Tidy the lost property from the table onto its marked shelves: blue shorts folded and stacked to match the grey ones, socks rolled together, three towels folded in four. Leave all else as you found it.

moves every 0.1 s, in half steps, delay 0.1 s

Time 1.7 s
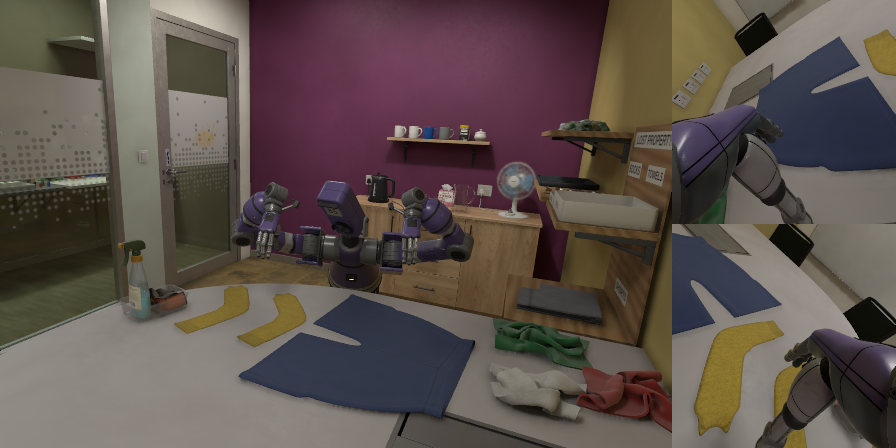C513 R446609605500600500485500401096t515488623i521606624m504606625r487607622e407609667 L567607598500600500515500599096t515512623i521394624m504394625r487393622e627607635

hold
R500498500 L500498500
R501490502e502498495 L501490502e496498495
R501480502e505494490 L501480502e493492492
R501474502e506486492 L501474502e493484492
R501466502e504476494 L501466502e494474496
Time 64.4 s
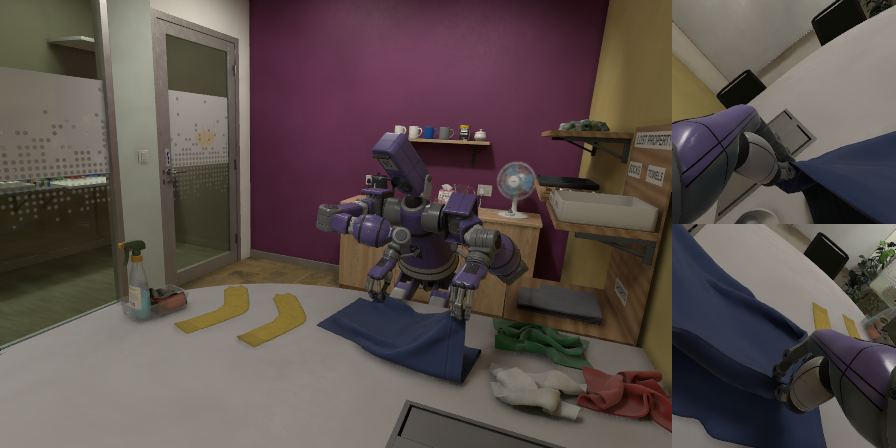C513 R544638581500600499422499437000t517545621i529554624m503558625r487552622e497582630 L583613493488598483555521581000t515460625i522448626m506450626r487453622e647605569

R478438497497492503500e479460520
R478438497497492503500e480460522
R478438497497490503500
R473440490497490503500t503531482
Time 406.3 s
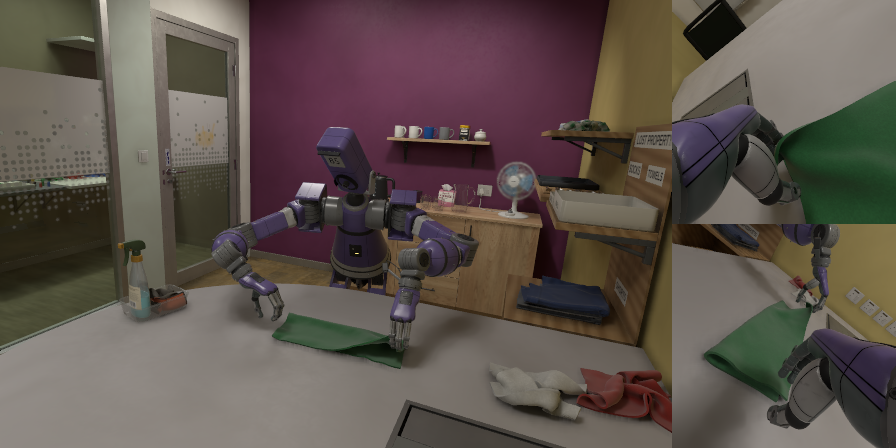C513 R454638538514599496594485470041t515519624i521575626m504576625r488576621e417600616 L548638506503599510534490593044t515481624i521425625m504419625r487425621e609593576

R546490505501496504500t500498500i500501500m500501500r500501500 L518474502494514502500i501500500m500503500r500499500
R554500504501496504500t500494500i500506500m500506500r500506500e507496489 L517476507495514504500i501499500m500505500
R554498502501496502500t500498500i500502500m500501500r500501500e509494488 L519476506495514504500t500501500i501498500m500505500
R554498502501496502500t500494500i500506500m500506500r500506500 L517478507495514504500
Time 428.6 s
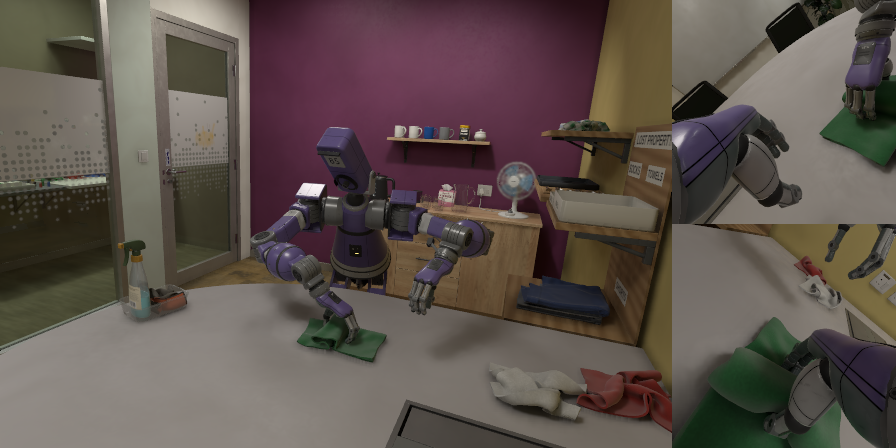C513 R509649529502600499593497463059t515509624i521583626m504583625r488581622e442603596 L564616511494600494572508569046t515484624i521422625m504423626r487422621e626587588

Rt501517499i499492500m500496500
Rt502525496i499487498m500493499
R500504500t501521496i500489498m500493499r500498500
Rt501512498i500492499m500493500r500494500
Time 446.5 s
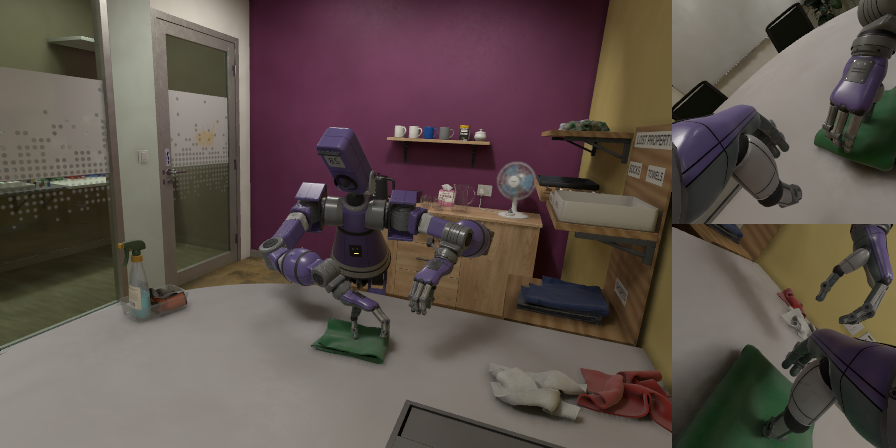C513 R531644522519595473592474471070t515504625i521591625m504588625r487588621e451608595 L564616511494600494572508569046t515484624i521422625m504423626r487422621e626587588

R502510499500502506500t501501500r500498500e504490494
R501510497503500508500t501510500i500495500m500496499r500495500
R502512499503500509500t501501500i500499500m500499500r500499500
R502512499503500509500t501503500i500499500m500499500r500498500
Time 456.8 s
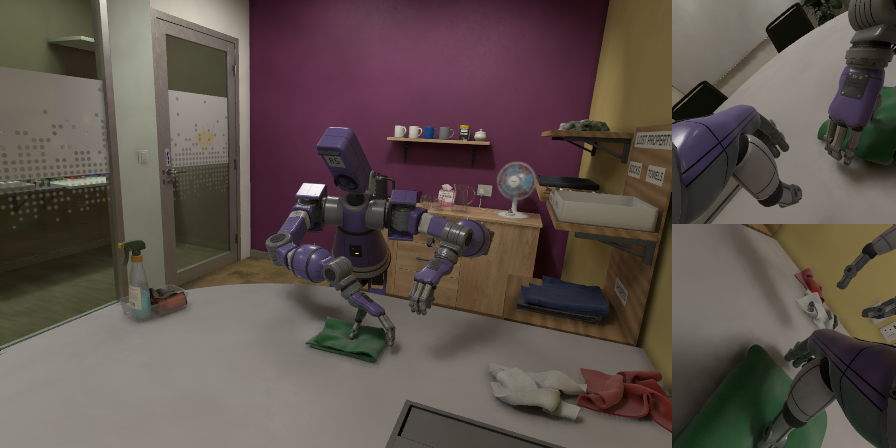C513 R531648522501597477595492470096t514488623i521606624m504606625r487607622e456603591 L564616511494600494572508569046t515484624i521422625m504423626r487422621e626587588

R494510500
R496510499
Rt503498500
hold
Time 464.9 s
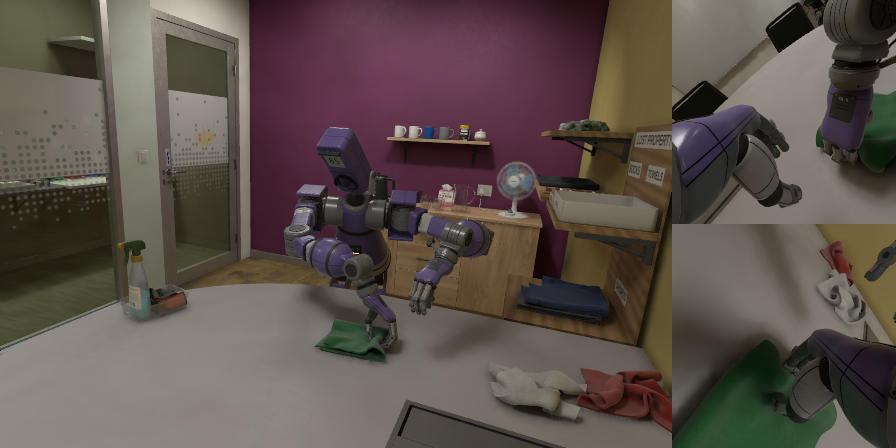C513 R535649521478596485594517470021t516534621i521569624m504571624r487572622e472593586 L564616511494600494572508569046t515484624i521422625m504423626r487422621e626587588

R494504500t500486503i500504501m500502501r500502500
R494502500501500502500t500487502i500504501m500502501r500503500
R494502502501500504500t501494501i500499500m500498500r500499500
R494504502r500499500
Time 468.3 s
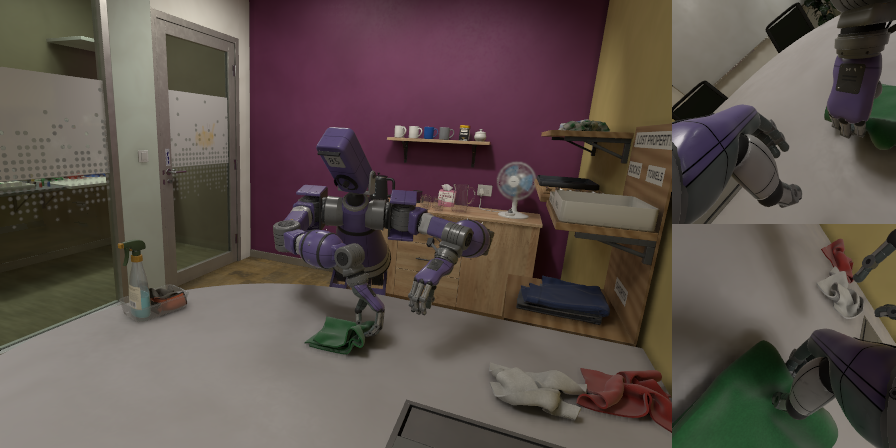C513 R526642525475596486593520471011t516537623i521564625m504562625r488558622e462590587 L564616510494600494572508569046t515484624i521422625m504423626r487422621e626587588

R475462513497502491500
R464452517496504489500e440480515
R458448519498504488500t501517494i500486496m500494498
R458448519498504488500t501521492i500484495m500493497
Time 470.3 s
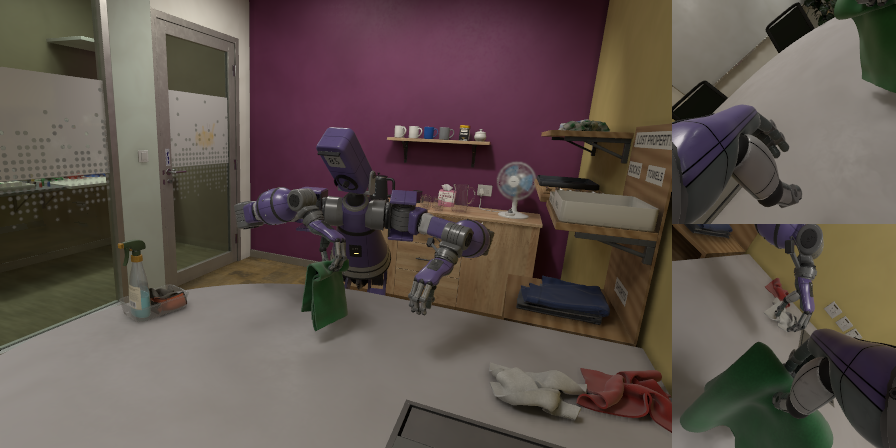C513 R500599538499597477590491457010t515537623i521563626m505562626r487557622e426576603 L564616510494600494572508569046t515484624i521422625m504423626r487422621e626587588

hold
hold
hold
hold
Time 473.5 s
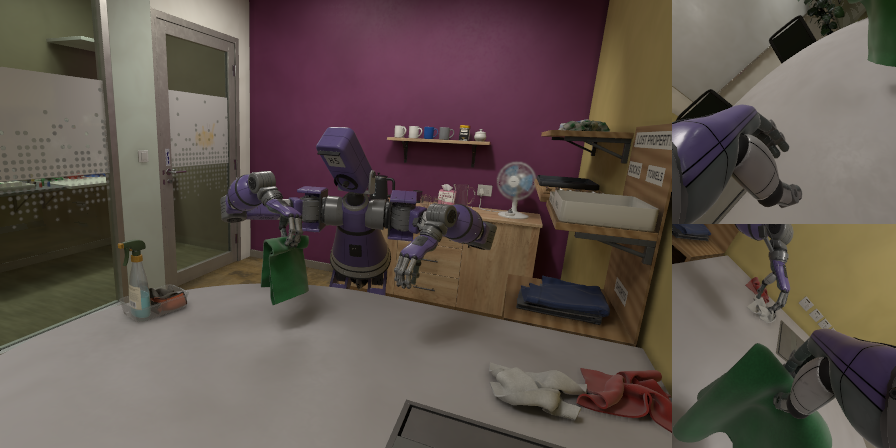C513 R466584552504596471583481447010t514537623i521563626m504562626r487557622e406576629 L555602525492599491571512570046t515484624i521422625m504423626r487422621e629583591

R420468531496508495500 L478470533
R420468531497508492500e480494558 L478468533498500501500
R421468530498508494500t503518493i499486495r500498499e483490555 L478468533
R420466531496510495500t503516494i499487496 L478470533499498503500
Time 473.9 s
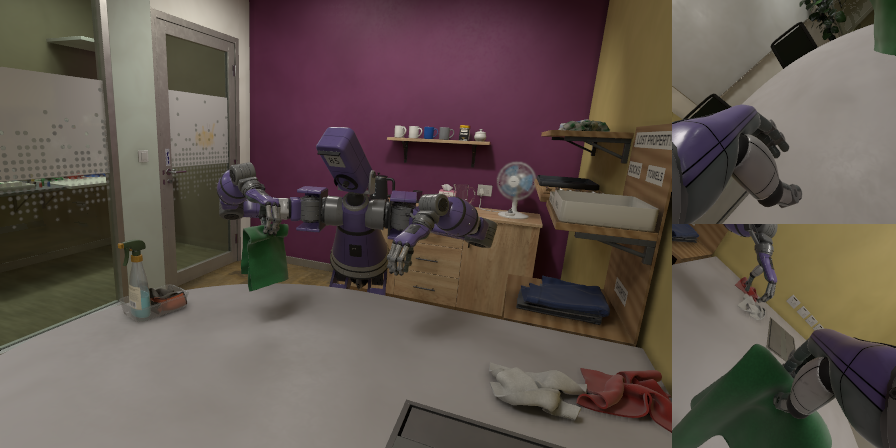C513 R449578558507595468578475443010t514537623i522562626m504561626r487557622e401576641 L550596532491599489570514570046t515484624i521422625m504423626r487422621e629581591

R421468530496510495500 L477470531
R420468532496508495500 L478468533499498503500e497484497
R420468532495508493500 L478468533e497480497
R421468530495508493500t504520492i498485494m500492496 L480470533
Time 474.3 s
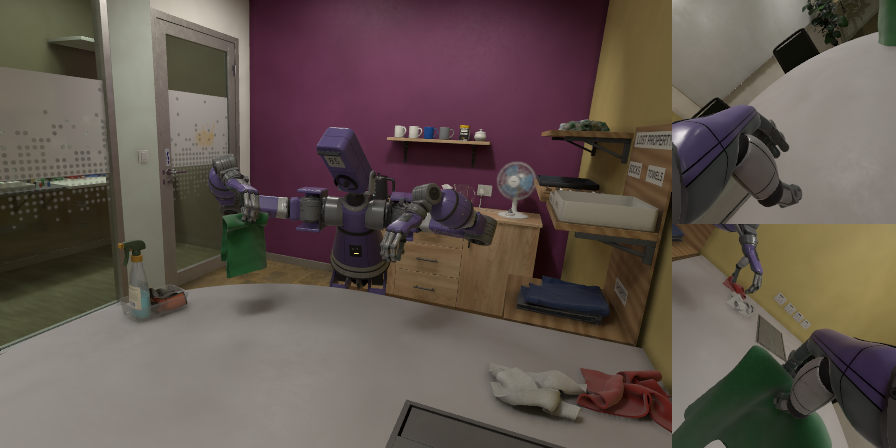C513 R432570565508593465574470439010t514537623i522562626m504561626r487556622e399575652 L545589539489599488568516571046t515484624i521422625m504423626r487422621e628579590

R420468531498510494500t504524490i498483493m500491496 L478470533499500503500
R425470529498508494500t505528487i498481492m501490495 L479470531
R454480519t506531485i499479491m501489495 L488482519
R485494505500502500500t507534482i500477490m501487494
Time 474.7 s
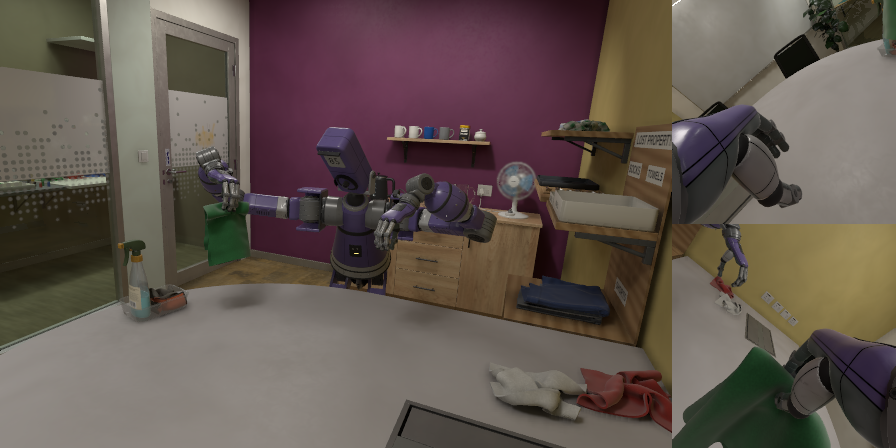C513 R416564572511592462568465436008t512538623i520561626m504561626r487557622e399575658 L541583546488598487568518571046t515484624i521422625m504423626r487422621e627575589

Rt508535481i500476489 L500500500500500500500
Rt506532484i497478491
R500500500t503526489i493484494m500490496r501497499
Rt503518493i496488495m500492497
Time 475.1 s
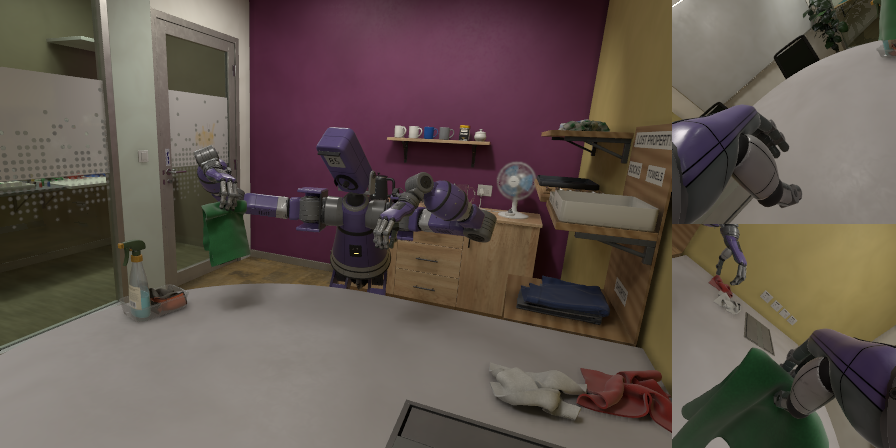C513 R415564572510592462568466435007t514538623i522561626m504561625r487557622e399575658 L541582546488598487568518571046t515484624i521422625m504423626r487422621e627575589

Rt504516494i499487495
Ri499487496r500497500 L497500499
hold
hold
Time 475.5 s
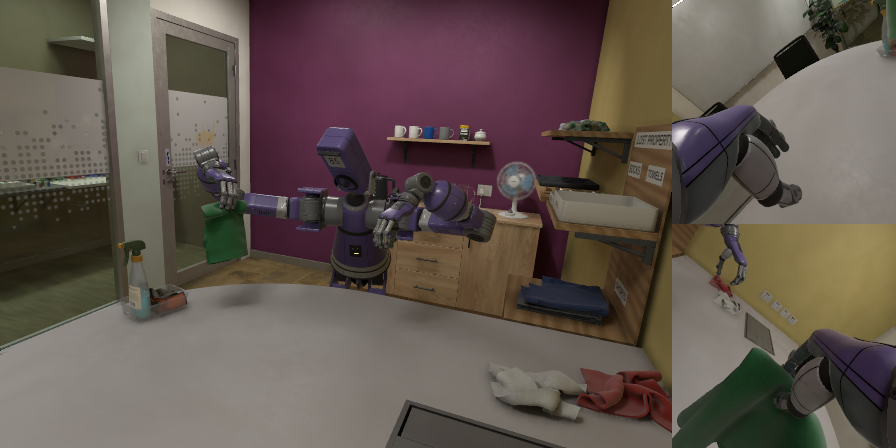C513 R415564572510592462568466435009t514537624i522561626m504561626r487555622e399575658 L540582546488598487568517571046t515484624i521422625m504423626r487422621e626575589

hold
R500498500
R500492500e500496500 L501492502e497500497
R501480502e501490497 L501482502e492496496
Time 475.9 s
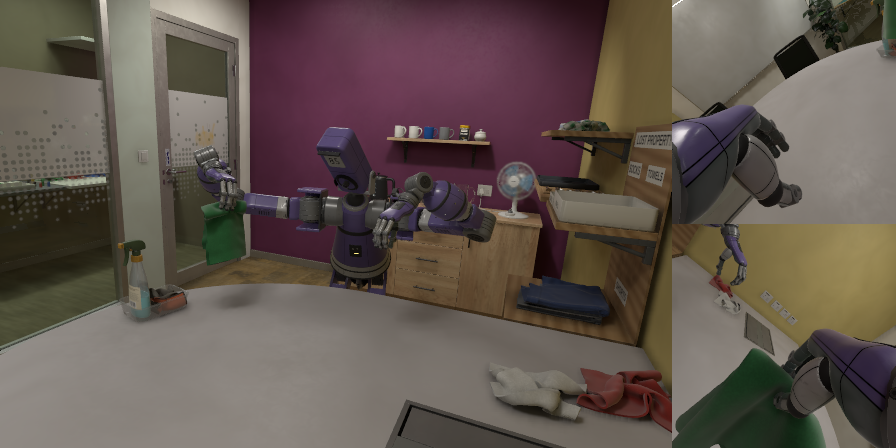C513 R415564572510592462568466435009t514536624i522561626m504560626r487555623e399575658 L540582546488598487568517571046t515484624i521422625m504423626r487422621e626575588

R501470502498500501500e502482493 L501472502e490488495
R501462502e501474491 L500462500e490480495
R500454500e504468486 L500452500e490472495
R500444500e505464479 L500444500e487466494
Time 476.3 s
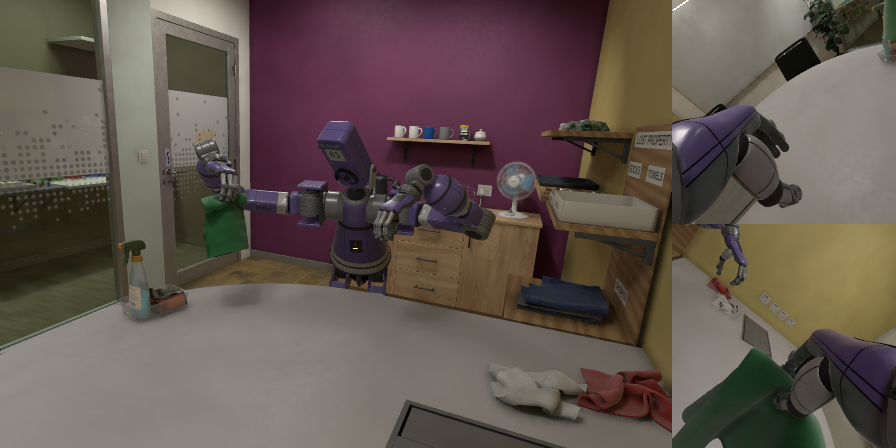C513 R415556572510592461569465436009t514536624i522561626m504560626r487555623e399571657 L540575546488598487568518571046t515484624i521422625m504423626r487422621e624572587

R500444500e506464481 L500446500e487466494
R500450500e504462488 L500450500498500501500e490464497
R500462500e502470495 L500462500e494470500
R499464503t503520493i498486495e502470495 L500464500e494470500
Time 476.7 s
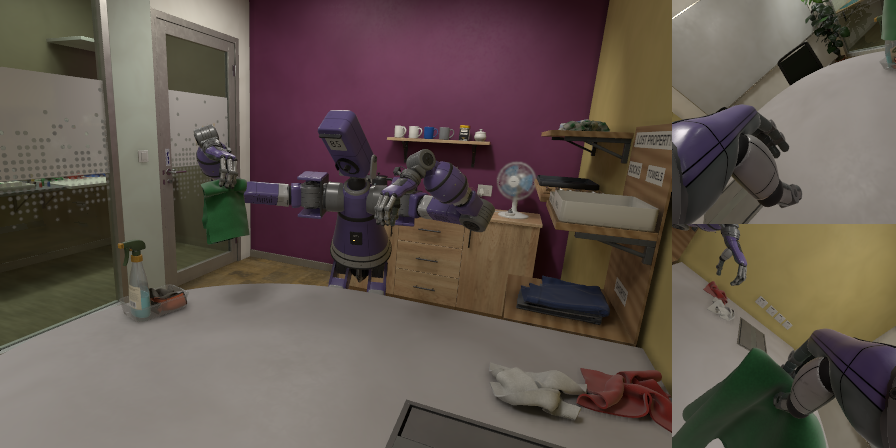C513 R415545572510592461568466436009t514536624i522561626m504560626r487555623e400563653 L540564546488598487568518571046t515484624i521422625m504423626r487422621e622565586

R500458500t503518493i498487495e504466492 L500458500e494464500
R500456500e504466492 L500456500e494464500
R500460500e504468494 L501462502e494468500
R500462500498500501500t504518494e503468497 L501464502e494466502
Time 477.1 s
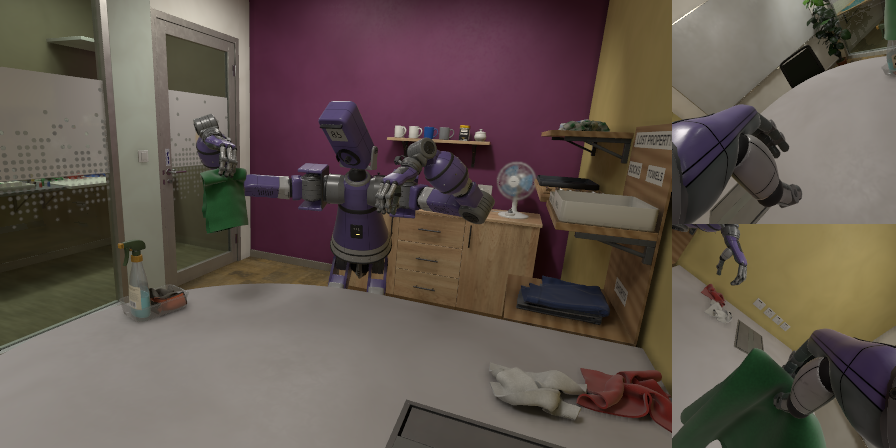C513 R415536572510592461568466436009t513536624i521561626m504560626r487555623e401556651 L540555546488598487568518571046t515484624i521422625m504423626r487422621e621558586

R500458500e503464497 L500458500e494462502
R501458502e505464496 L500458500e494462502
R501460502e505464496 L500458500e495462504
R500456500e505458496 L500456500e496460506
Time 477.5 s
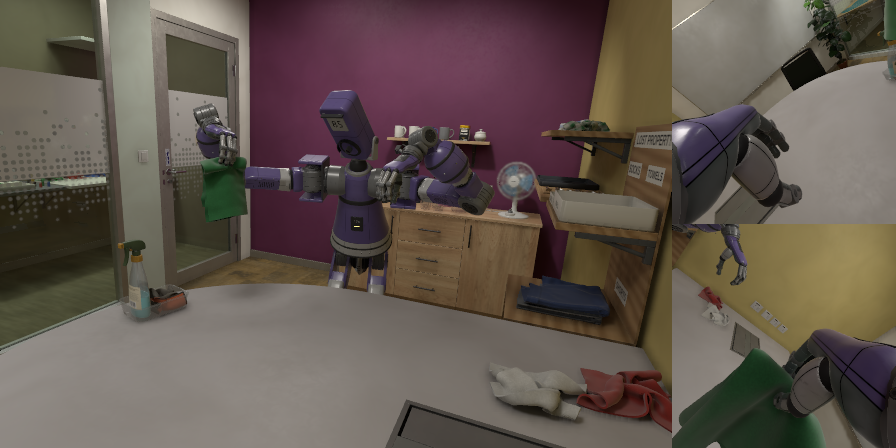C513 R415527573510591461569465436009t513536624i520561626m504560626r487555623e401548650 L540546547488598486568518571046t515484624i521422625m504423626r487422621e620550587

R500452500e506454498 L500454500e496456506
R500456500e506458498 L501458502497500499500e496460506
R500462500e506466498 L501464502e496466506
R500468500e506470498 L500468500500500500500e496470508
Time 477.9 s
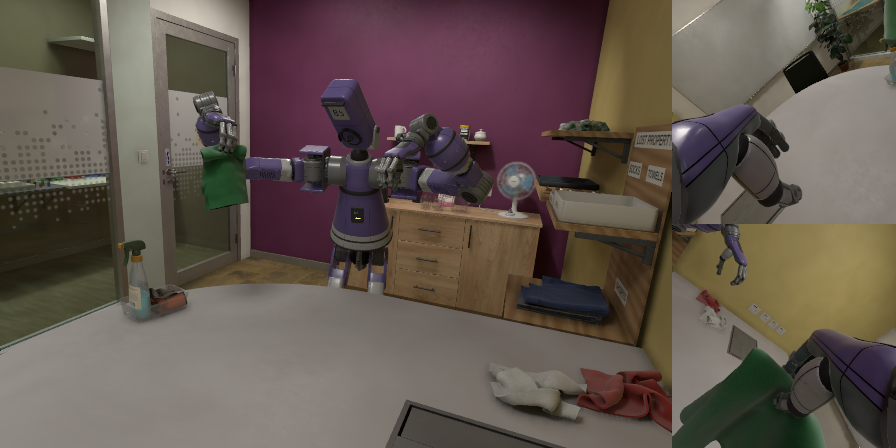C513 R415518573510591461569465436009t513536624i520561626m504560626r487555623e403539649 L541537547488598486568519571046t515484624i521422625m504423626r487422621e619541588

R500464500e508466497 L499464498e494466508
R499466498e510464499 L499464498e493466511
R499474498e510466503 L499474498e496468514
R501484496502502499500e510476503 L499486498502500499500e496478514
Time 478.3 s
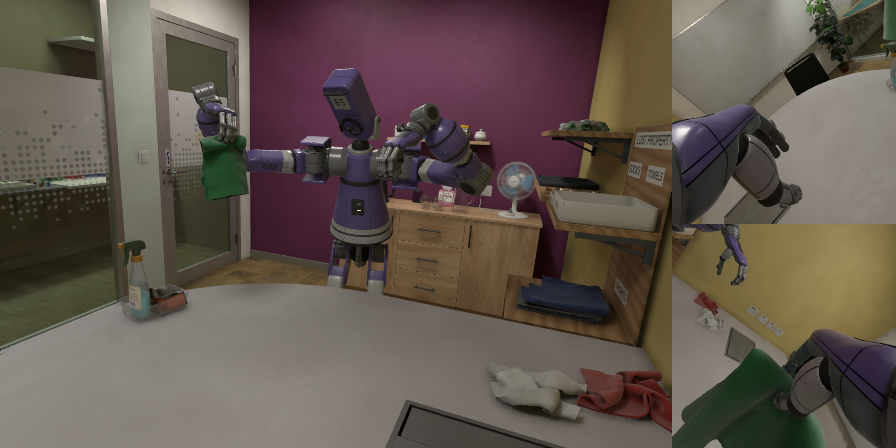C513 R415511572510591461569465436009t513536624i520561626m504560626r487555623e404532649 L540529546488598486568519571046t515484624i521422625m504423626r487422621e618534590

R501500496e507492495 L499500498e496496506
R499504496502500499500 L499502498e496504499
hold
L500494500
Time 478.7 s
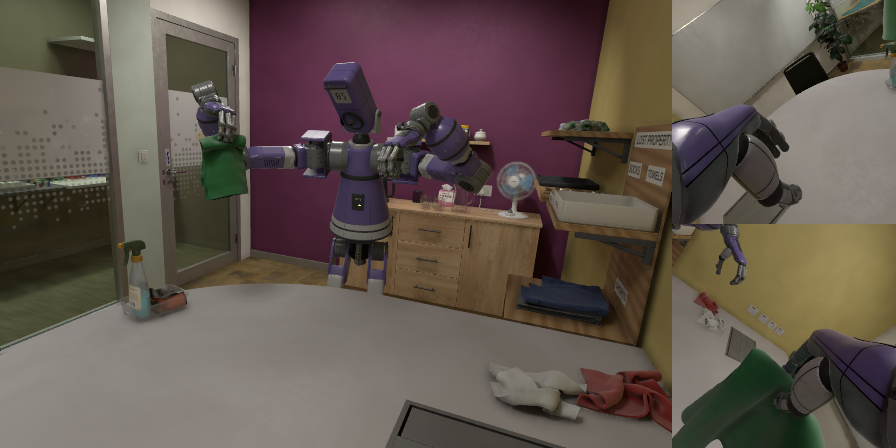C513 R415511571510592462568466435009t513536624i520561626m504560626r487555623e406530648 L540530546488599487568517571046t515484624i521422625m504423626r487422621e617532592

hold
L501498502
B500500501
B501501504
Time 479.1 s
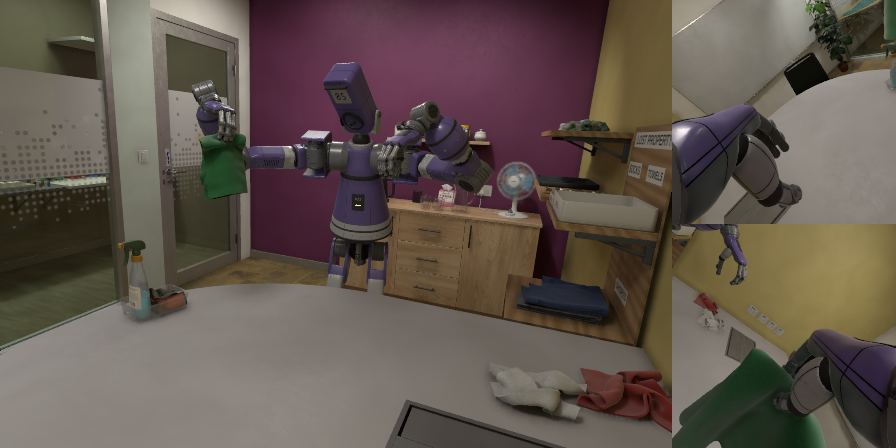C513 R415511572510592462568466435009t513536624i520561626m504560626r487555623e406529648 L540529546488598487568518571046t515484624i521422625m504423626r487422621e617532591

B503502510
B505503517
B506505524
B507506531
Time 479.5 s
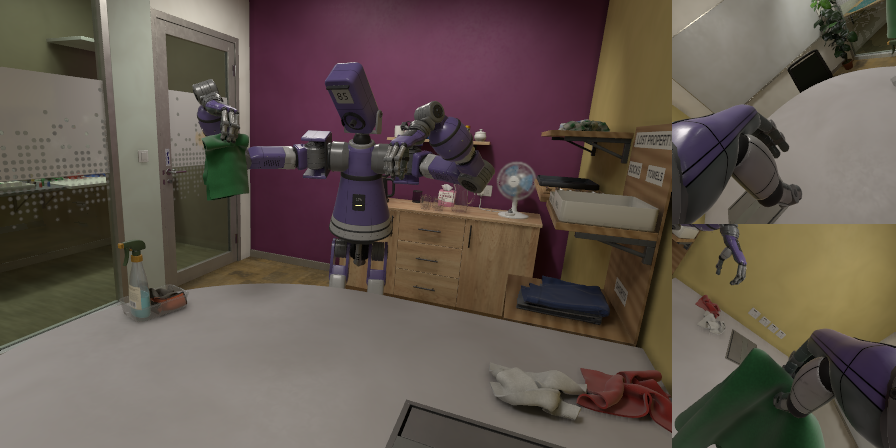C513 R420510566511592462571466438009t514536624i520561626m504560626r487555623e407529644 L546529545489598486565518574046t515484624i521422625m504423626r487422621e620532593

B509507537
Rr500499499 B511509543
B512510549
B514511556
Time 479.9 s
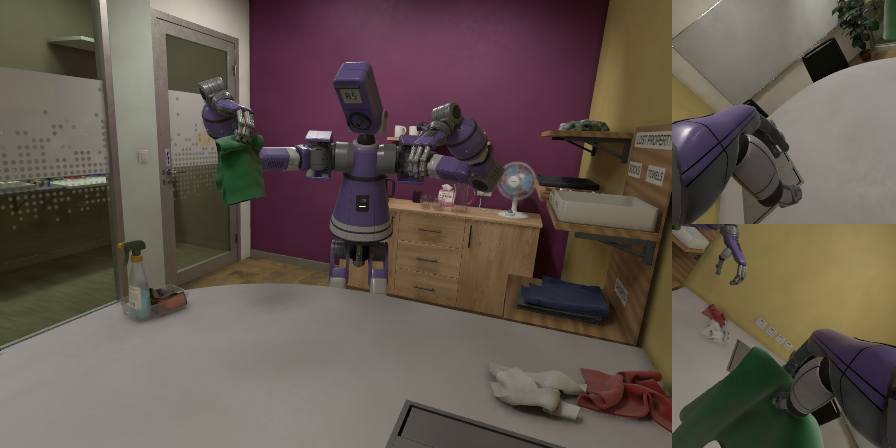C513 R436510550516592464577466447009t514536624i520561626m504560626r487554622e414529627 L563529544490598485556518581046t515484624i521422625m504423626r487422621e631532599

B515512560
B516514565
B516515570
B517515573
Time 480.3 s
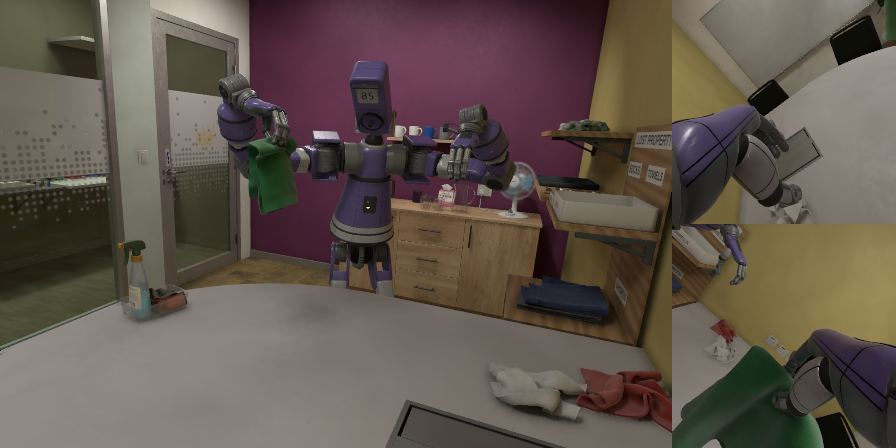C513 R465511527522592468586466462009t516537624i520561626m504560625r487554622e428529600 L591529545493598484540518590046t515484624i521422625m504423626r487422621e647532611

B518516577
B519517581
B520517583
B520517584
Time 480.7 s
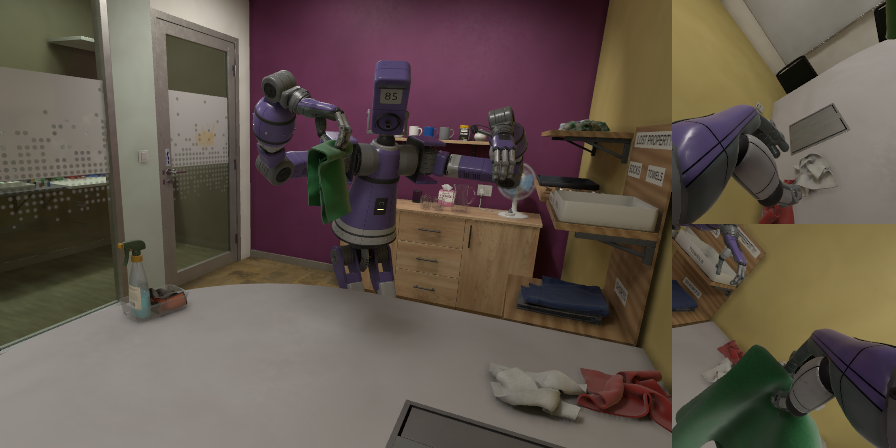C513 R506510508529592474592466483008t517537624i520562626m504559625r487554622e453529571 L626529554497598483518518597046t515484624i521422625m504423626r487422621e664532631

R501498502 B520518585
B520518586
B521518586
B521518586
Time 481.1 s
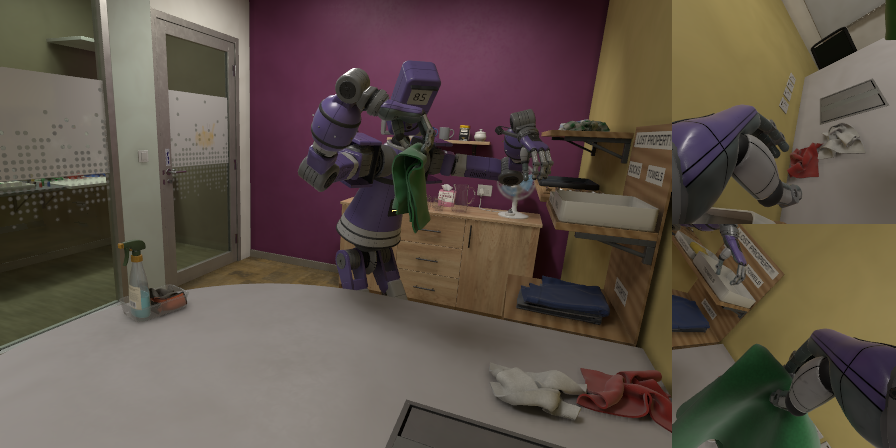C513 R556510498535592482594466506008t519537624i520562626m504559625r487554622e488529546 L660529573502598482493518598046t515484624i521422625m504423626r487422621e677532657

B520517584
B519517581
B519517580
B518516577
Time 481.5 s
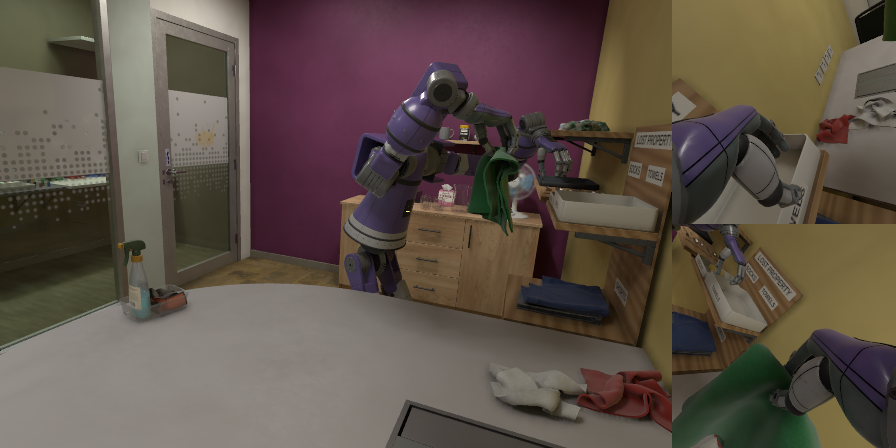C513 R606510501538592491589466530007t520538624i520562626m504558625r487554622e529529530 L687529599506598483469518593046t515484624i521422625m504423626r487422621e683532685

B518515575
B517514569
B516513565
B515513562
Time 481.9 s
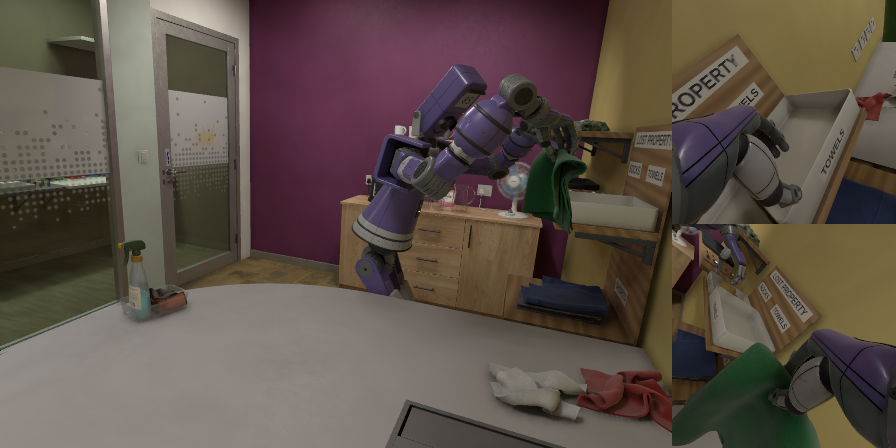C513 R647510513539592499581466548007t521538624i520562626m504558625r487554622e566529525 L705529627509598485450518585046t515484624i521422625m504423626r487422621e683532710

B513511556
B512510551
B511509545
B509508538
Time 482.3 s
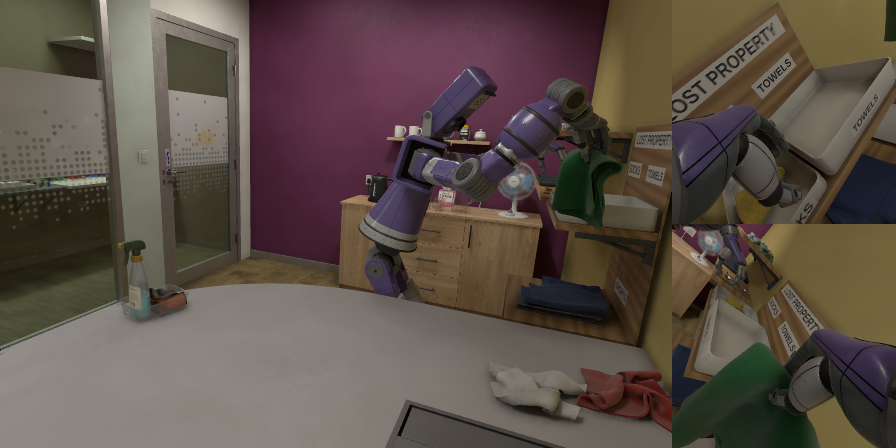C513 R676510529539592506572466561006t522538624i520562626m504557625r487554622e596529527 L715529650512598487436518575046t515484624i521422625m504423626r487422621e678532730

B508506533
B506505525
B505504518
B503502512
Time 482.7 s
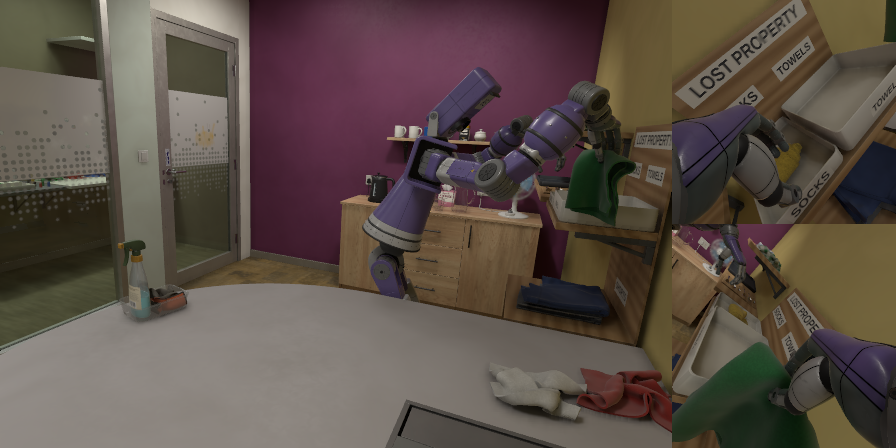C513 R690510539538592509566466567006t522538624i520562626m504557625r487554622e612529531 L718529664513598488430518569046t515484624i521422625m504423626r487422621e674532740

hold
hold
hold
Rt496518492i501485495m500495498
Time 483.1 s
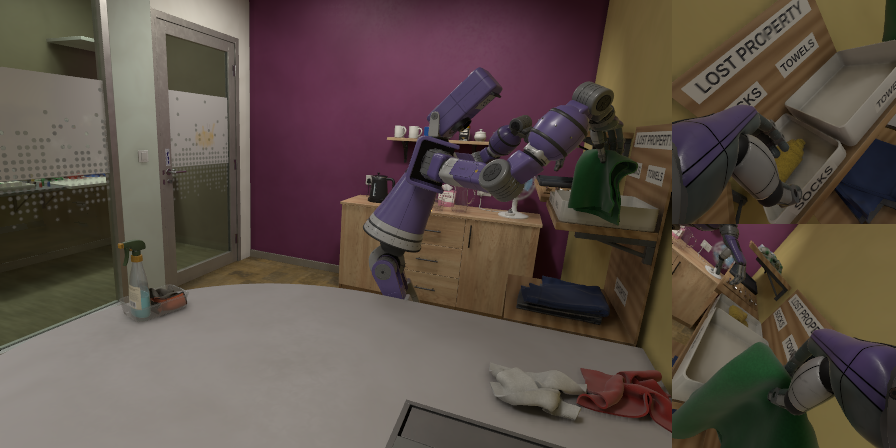C513 R692510541538592510565466568006t522538624i520562626m504557624r487554622e616529531 L718529666513598488429518568046t515484624i521422625m504423626r487422621e673532743

Rt496522491i501483494m500494498
Rt497526488i500480493m501493497
Rt497529485i499478491m501492496r500499500
Rt497533483i499476490m501491496
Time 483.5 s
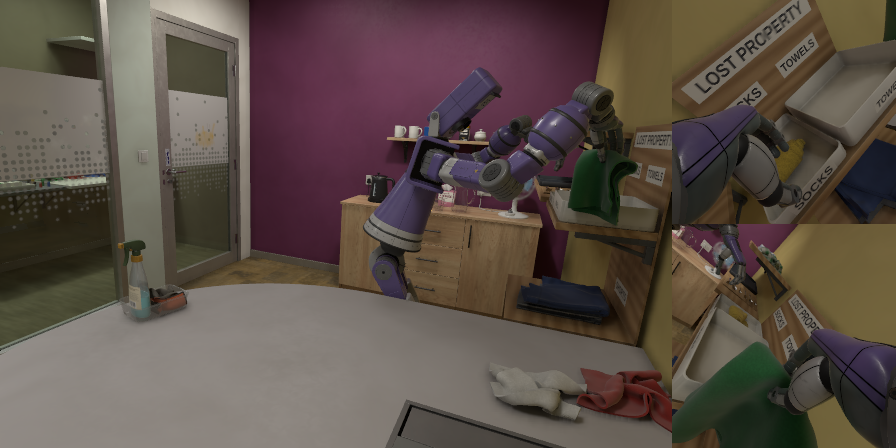C513 R692510541538592510565466568005t523539624i521562626m504557625r487554622e616529531 L718529666513598488429518568046t515484624i521422625m504423626r487422621e673532742

Rt496527487i499479492m500493497
Rt494519492i497484494m500495498r500499500
Rt493521491i493484494m500494497
Rt495520492m500495498
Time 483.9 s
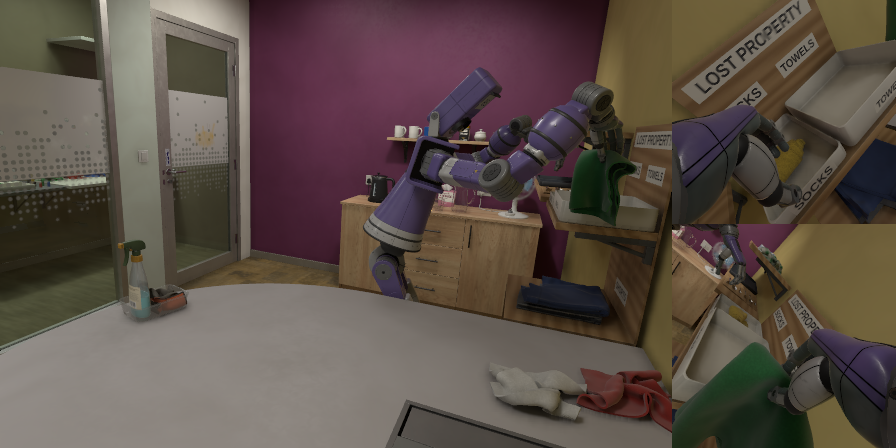C513 R692510541538592510565466568005t523539624i522562626m504556624r487552622e616529531 L718529666513598488429518568046t515484624i521422625m504423626r487422621e673532742

Rt495517493i499485495m500496498
hold
hold
hold
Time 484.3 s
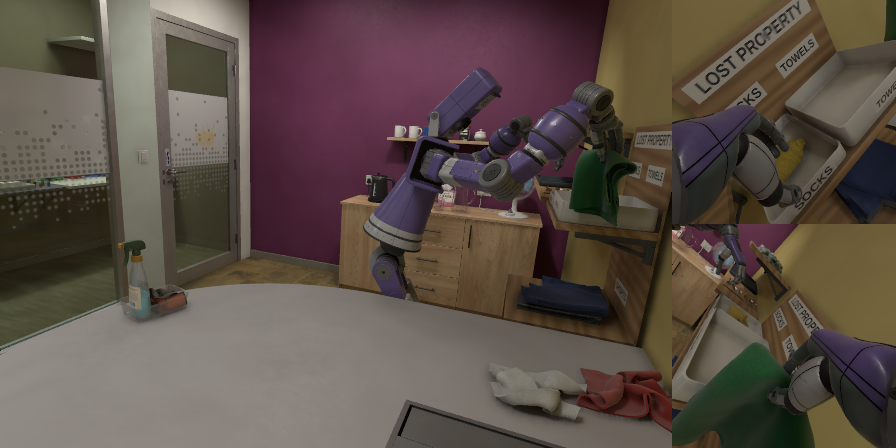C513 R692510541538592510565466568005t523538624i522562626m503556624r487552622e616529531 L718529666513598488429518568046t515484624i521422625m504423626r487422621e673532742

hold
hold
hold
hold
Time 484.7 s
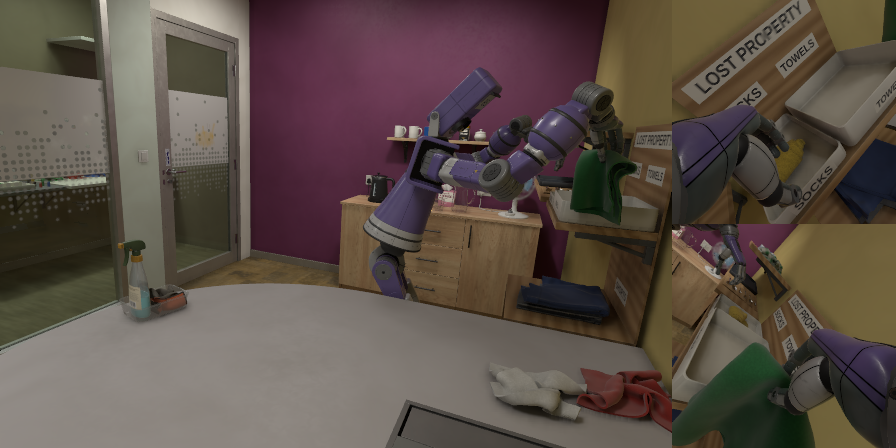C513 R692510541538592510565466568005t523538624i522562626m503556624r487552622e616529531 L718529666513598488429518568046t515484624i521422625m504423626r487422621e673532742

hold
R518506521498492501500
R536512542498484501500
R546514552499480503500
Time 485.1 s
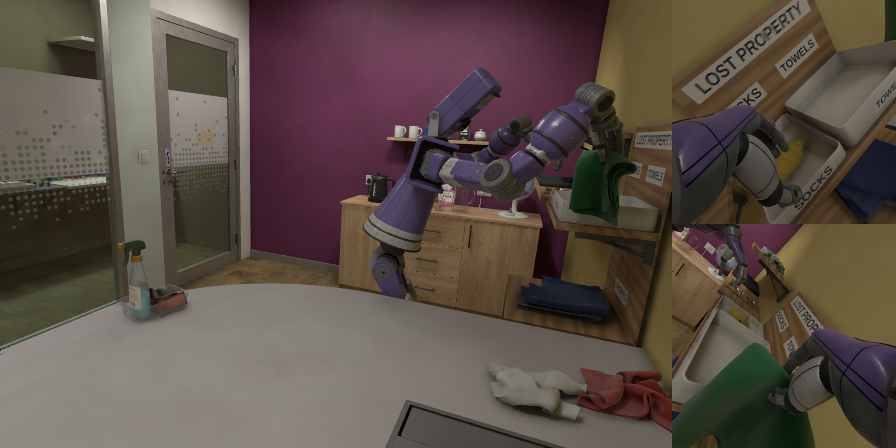C513 R695511543538592511562466571005t523538624i522562626m503556624r487552622e617529532 L718529666513598488429518568046t515484624i521422625m504423626r487422621e673532742

R544512552498482501500
R543512550498482501500
R543514550498480501500m501496499
R543514550498480501500
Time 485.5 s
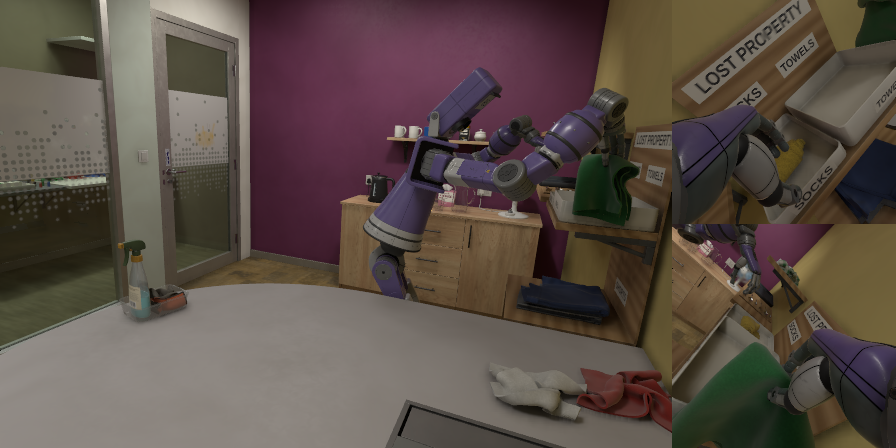C513 R704514554535593515552468579005t523538624i522562626m503556624r487552622e628530537 L718529666513598488429518568046t515484624i521422625m504423626r487422621e673532742

R541514551498482501500
R534520547496488501500
R526526544496492501500
R523528541496494501500
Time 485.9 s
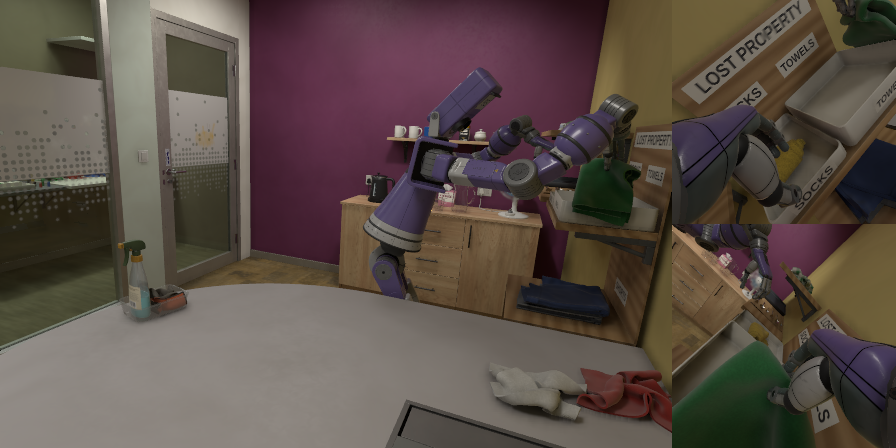C513 R712518565532593517543470585005t524538624i522561626m504555625r487552622e637529543 L718529666513598488429518568046t515484624i521422625m504423626r487422621e673532742

R522528539t494521491i498483494m500495498
R524530543498496501500t495525489i498481493m500494497
R523528541496494501500t496529487i499478492m500493497
R522528543496494501500t495522491i500483494m501496498
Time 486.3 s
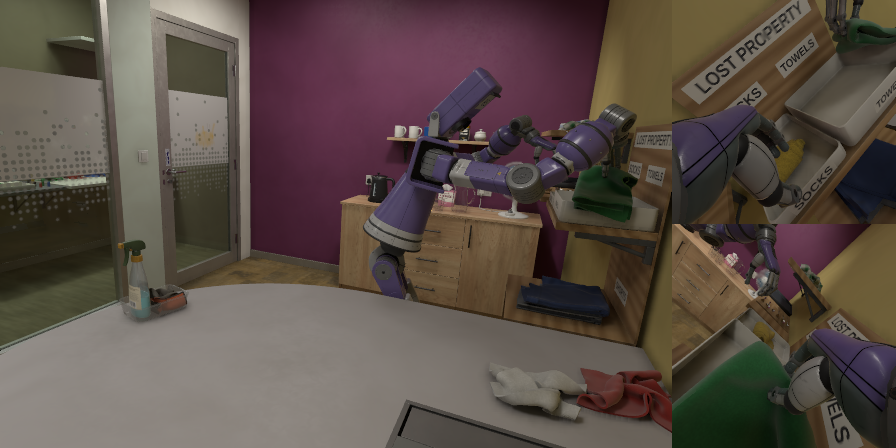C513 R717524574530594516541472587004t523539624i520561626m504554624r487552622e640532546 L718529666513598488429518568046t515484624i521422625m504423626r487422621e673532742

R521530541496496501500t494517494i500485495m501497499r500499500
R521532541496498501500t493518493
R520532544496500501500
R519534548496500501500t494521492i499483494m500496498e512512515
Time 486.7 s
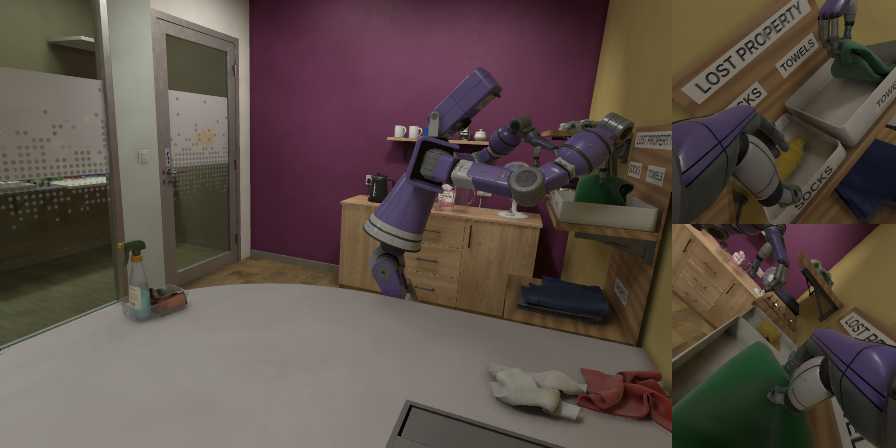C513 R722531582529595514539475589004t524538624i521561627m504555625r487551622e644535550 L718529666513598488429518568046t515484624i521422625m504423626r487422621e673532742

R519534548496500501500t494524489i499481493m500494497e512510515
R519534548496500501500t495528487i498479492m500493497
R521536548496500501500t495527488
R520534546494498502500t494523490i499482493m501495498
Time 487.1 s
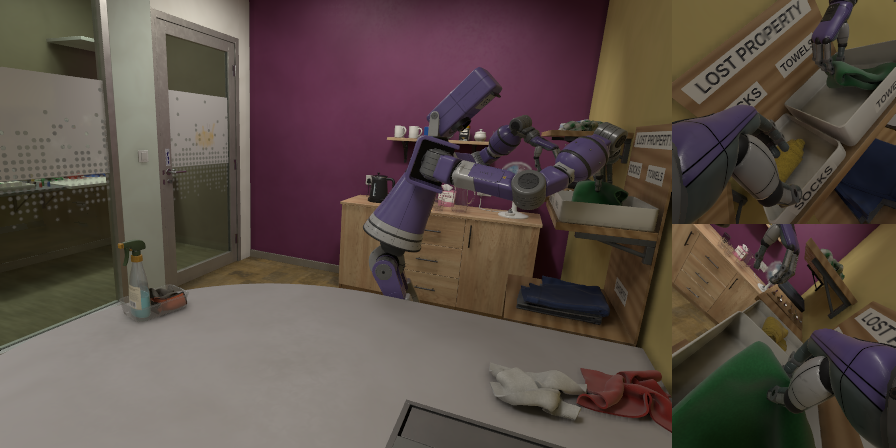C513 R726538593528596511539478589003t523539624i520561626m504554624r487551622e647538554 L718529666513598488429518568046t515484624i521422625m504423626r487422621e673532743

R517534543492500503500t495518493i502484495m501497499r500499500
R518534545491500503500t495519493
R517532541492500503500
R511520526494500502500m500496498
